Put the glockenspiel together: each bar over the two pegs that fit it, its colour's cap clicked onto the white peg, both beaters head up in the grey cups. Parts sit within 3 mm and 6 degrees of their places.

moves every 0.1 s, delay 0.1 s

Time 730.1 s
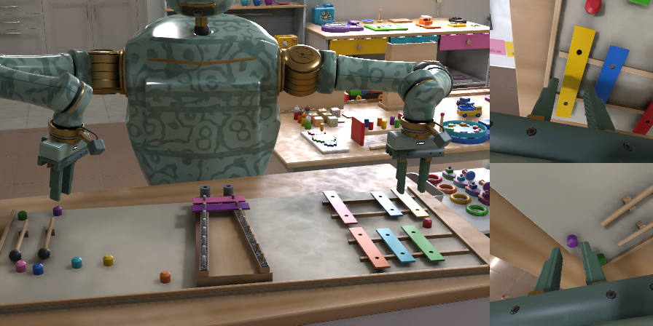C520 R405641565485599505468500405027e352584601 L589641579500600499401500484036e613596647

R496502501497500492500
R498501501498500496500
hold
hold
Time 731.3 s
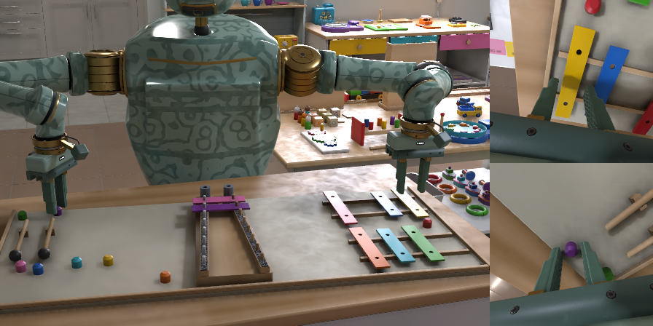C520 R403649565500600500468500405027e346590610 L589641579500600499401500484036e613596647

hold
hold
R500500500500500500473
hold
hold
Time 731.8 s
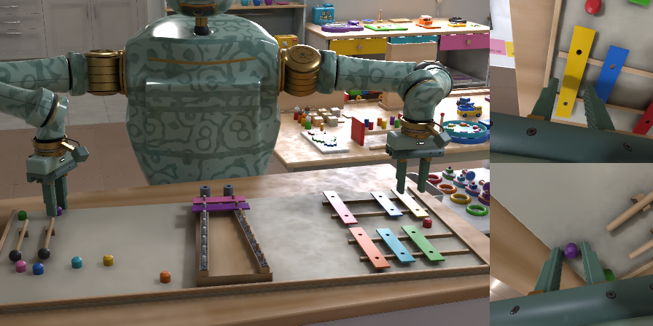C520 R403650565500600500468500405025e346591610 L589641579500600499401500484036e613596647

R500499501
hold
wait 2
R500493500
R502486500
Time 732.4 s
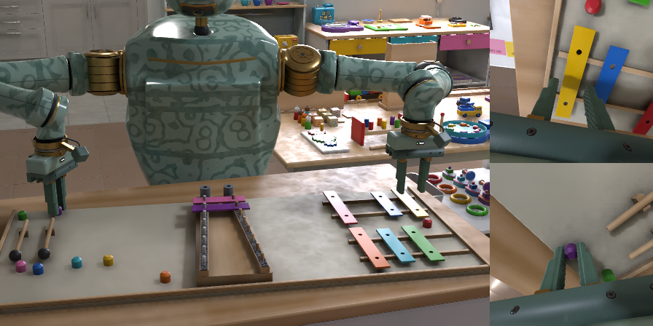C520 R403650565500600500468500405017e346590610 L589641579500600499401500484036e613596647

R514480499
R527478496
R540481494
R548486493500499500500
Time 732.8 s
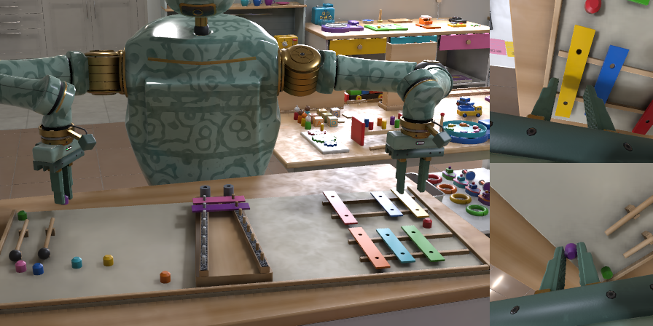C520 R409642564500600500468500405017e349588605 L589641579500600499401500484036e613596647

R552489492
R552490492
R553491492
R553493493500499499500
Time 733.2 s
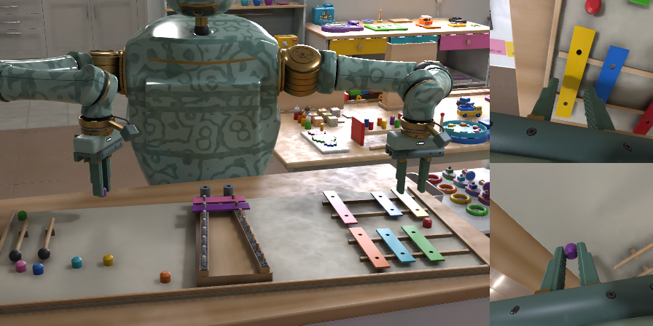C520 R431637561499600500469500405017e364584589 L589641579500600499401500484036e613596647

R553494492
R553495492
R554497492
R553499492499499500500
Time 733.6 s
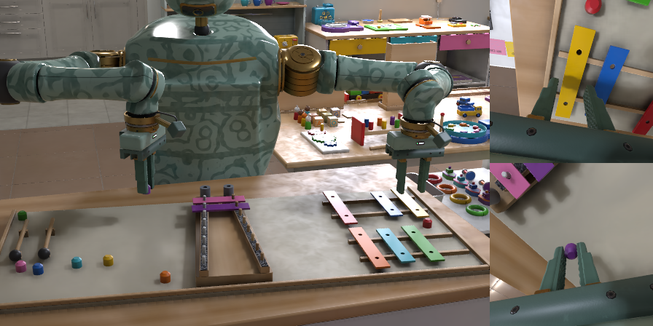C520 R455634558500600501469500405017e384582576 L589641579500600499401500484036e613596647

R550502492
R545504492
R532505494
R518505496
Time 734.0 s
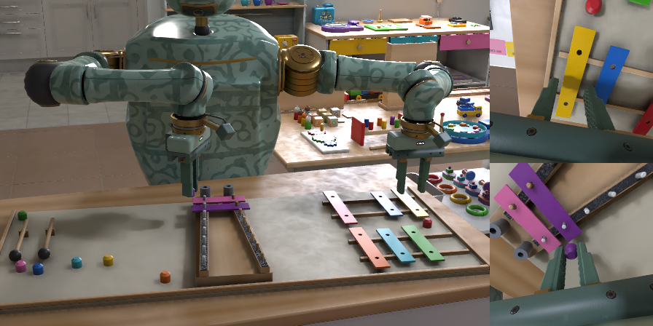C520 R476635555499600500470500405017e406582571 L589641579500600499401500484036e613596647

R507503498
hold
hold
hold
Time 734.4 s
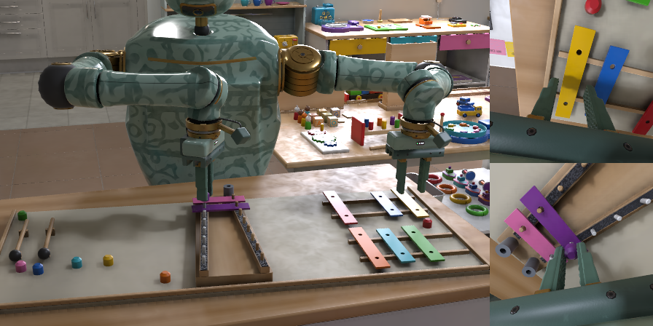C520 R482636554500600500470500405017e411583570 L589641579500600499401500484036e613596647

hold
R499501500
R499503500500499499500
R499505501
R499505501500500500500
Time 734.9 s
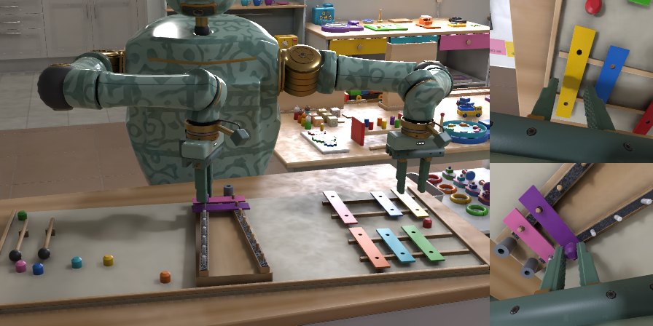C520 R481637554500600500471500404017e410583570 L589641579500600499401500484036e613596647

R500507501
R500510500
R500512500
R500513500
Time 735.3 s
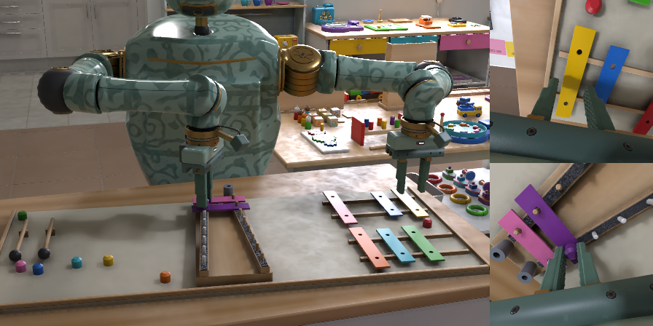C520 R481640554500600500471500404017e410585570 L589641579500600499401500484036e613596647

R500514500
R500512500 L500501499
R499507500
R499502500
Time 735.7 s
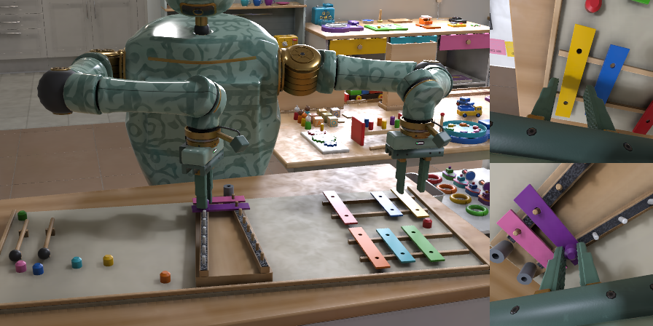C520 R481640554500600499471499404017e410585570 L589641579500600499401500484036e613596647

R500501500
hold
hold
hold
R500500500
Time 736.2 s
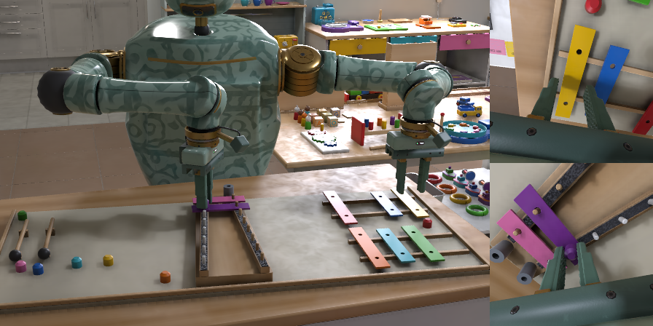C520 R481640554500600500471500404017e410585570 L589641579500600499401500484036e613596647

hold
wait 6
R500500500500500500510 L500501500
R500500500500500500508 L500506500
L499512500
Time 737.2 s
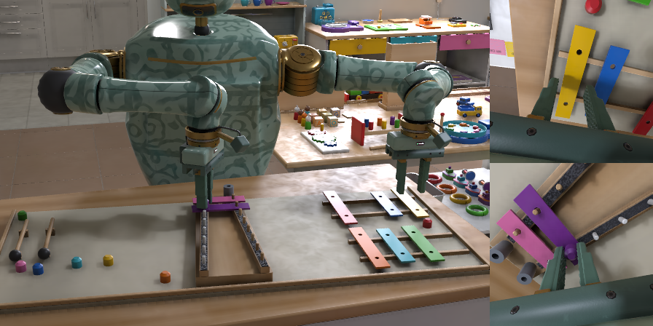C520 R481640554500600499471499404017e410585570 L589642579500600499401500484036e613596647

L499515500
L500513500
L500508501
hold
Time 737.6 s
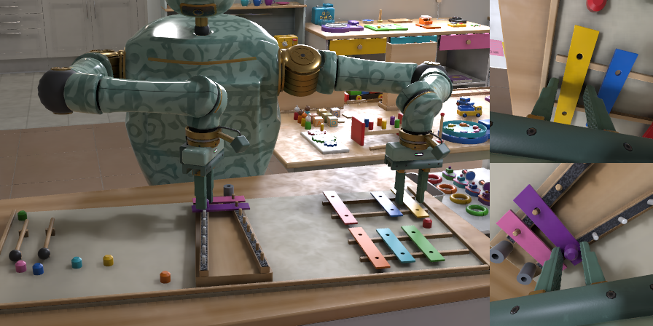C520 R481640554500600499471499404025e410585570 L589648579500600499401500484036e613597647

hold
L500499500500500500478
hold
hold
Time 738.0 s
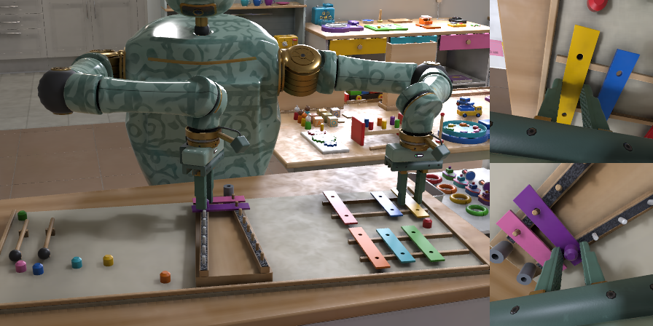C520 R481640554500600499471499404025e410585570 L589648579500600499401500484026e613597647

hold
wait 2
R499493501 L499493501
R497487499 L497486499500499500500
R487484493 L485484492500493500500
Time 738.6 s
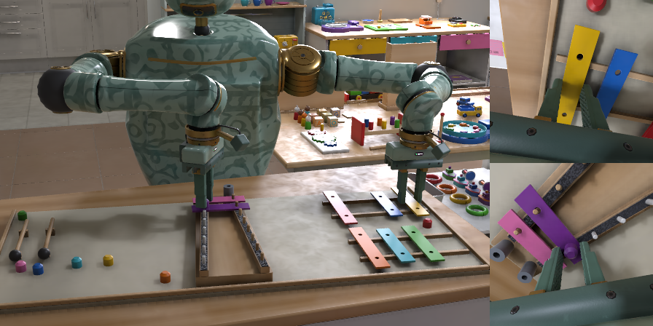C520 R481639554500600499471499404025e410585570 L589646579500600499401500484026e613597647

R475484486 L471485483500487500500
R463489478 L461486477500483500500
R456494474 L456488474500481500500
R453498473 L455489473500479500500
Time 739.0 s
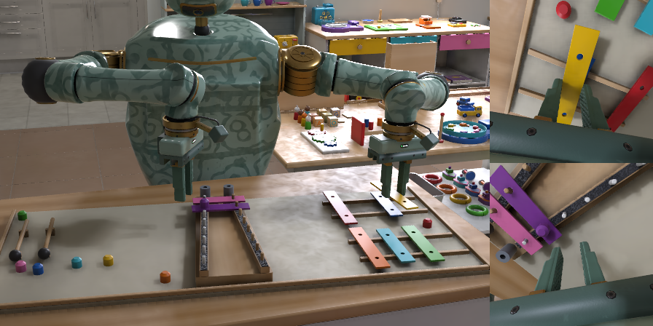C520 R469633547500600499471499404025e402580572 L576640571500600499407500464026e610601636

R453500473500500500503 L455489473500479500500
R454501473 L455489474500479500500
R454503473 L454490474500479500500
R454504474 L455491473500479500500
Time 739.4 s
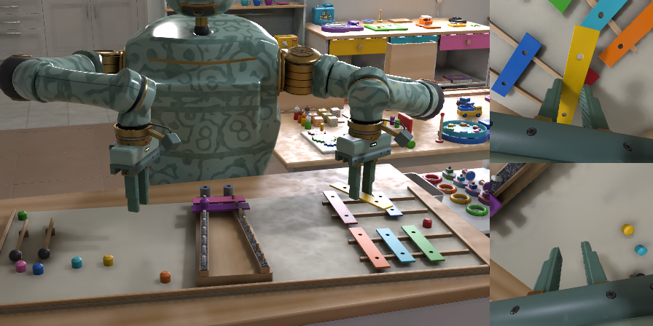C520 R449634534500600500471500404028e389580575 L557635559500600500422500437026e602601616

R454505473500500500500 L454492473499479500500
R454505473 L454492474499479500500
R454507473 L454493474499479500500
R454508473 L455495473499478500500
